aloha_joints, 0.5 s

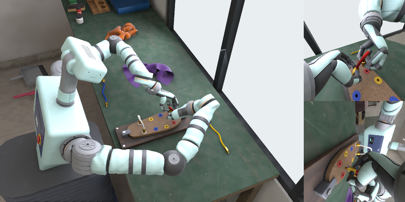R joints 94 50 -57 73 -87 125 -7, 549 -86 81, 0 67 -74, -100 1 0, 3, tips 15 26 91, 16 46 92, 5 38 53. L joints 101 50 -71 114 -144 63 -92, 549 -65 78, -8 -61 -79, -99 13 0, 4, tips 15 -26 91, 16 -47 92, 6 -38 52. Torso joints 98. Base. Camera 149 -820 1084, 25 62 -74, 93 -38 0
[1.768, 0.869, -1.233, 1.991, -2.516, 1.093, -1.603, 0.05, 0.015, -0.026, 0.091, 0.016, -0.047, 0.092, 0.006, -0.038, 0.052, 1.640, 0.874, -0.987, 1.268, -1.523, 2.187, -0.123, 0.04, 0.015, 0.026, 0.091, 0.016, 0.046, 0.092, 0.005, 0.038, 0.053, 0.098, 0.000, 0.000, 0.000]

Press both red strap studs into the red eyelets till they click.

[1.846, 0.844, -1.276, 1.964, -2.483, 1.167, -1.662, 0.00, 0.017, -0.033, 0.089, 0.017, -0.040, 0.087, 0.006, -0.038, 0.052, 1.684, 0.861, -1.020, 1.259, -1.557, 2.210, -0.083, 0.00, 0.015, 0.034, 0.087, 0.018, 0.039, 0.088, 0.005, 0.038, 0.053, 0.098, 0.000, 0.000, 0.000]
